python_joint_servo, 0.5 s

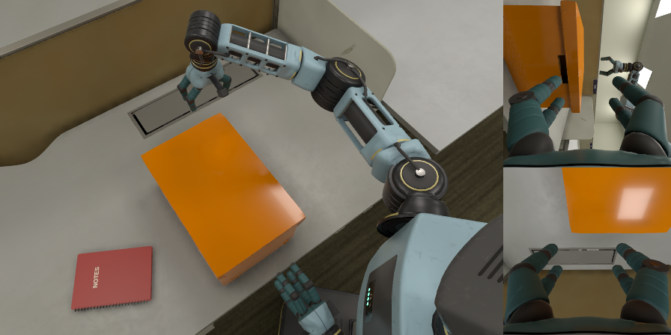R joints 79 63 -57 73 -111 103 139, 536 -494 298, 13 -13 -98, 70 71 0, 81, tips 19 -49 131, 19 48 131, -19 48 131, -19 -48 131. L joints 53 22 -128 130 -62 -81 -81, 261 -91 191, 70 -71 0, 0 1 100, 70, tips 18 43 131, 19 -43 131, -19 -43 131, -19 43 131. Torso joints 692. Camera 310 71 995, 9 -47 -88, -98 -18 0
right.servo_j([1.379, 1.097, -1.001, 1.273, -1.930, 1.801, 2.421])
right.gripper.move(0.081)
right.move_thumb(0.019, -0.049, 0.131)
right.move_index(0.019, 0.048, 0.131)
right.move_middle(-0.019, 0.048, 0.131)
right.move_ring(-0.019, -0.048, 0.131)
left.servo_j([0.925, 0.376, -2.231, 2.275, -1.077, -1.413, -1.419])
left.gripper.move(0.070)
left.move_thumb(0.018, 0.043, 0.131)
left.move_index(0.019, -0.043, 0.131)
left.move_middle(-0.019, -0.043, 0.131)
left.move_ring(-0.019, 0.043, 0.131)
torso.move(0.692)

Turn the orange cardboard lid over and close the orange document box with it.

right.servo_j([1.383, 1.101, -0.999, 1.274, -1.924, 1.814, 2.420])
right.gripper.move(0.080)
left.servo_j([0.923, 0.375, -2.231, 2.274, -1.078, -1.413, -1.420])
left.move_index(0.019, -0.044, 0.131)
